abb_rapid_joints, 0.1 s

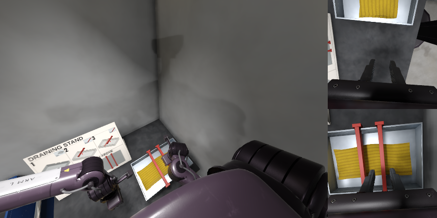R joints -29 8 -21 128 57 -81 141, 320 -191 983, 24 2 -97, 7 -100 -1, 34. L joints 83 30 -120 120 -63 -22 -90, 297 106 982, 0 0 -100, -100 -6 0, 34. Torso joints 931. Base. Camera 124 -41 1644, 61 -35 -71, -50 -87 0
T_ROB_R: MoveAbsJ [-28.8,8.1,-21.1,128.2,56.7,-81.3,140.8], vmax, fine, tool0;
T_ROB_R: g_MoveTo 33.6;
T_ROB_L: MoveAbsJ [83.1,30.4,-120.1,120.2,-63.1,-21.6,-90.3], vmax, fine, tool0;
T_ROB_L: g_MoveTo 33.5;
Set_torso [930.6];
Set_base [0.0,0.0,0.0];

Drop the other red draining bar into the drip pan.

T_ROB_R: MoveAbsJ [-29.8,7.2,-20.8,129.2,56.5,-80.0,140.0], vmax, fine, tool0;
T_ROB_L: MoveAbsJ [83.1,30.3,-120.1,120.0,-63.1,-21.4,-90.5], vmax, fine, tool0;
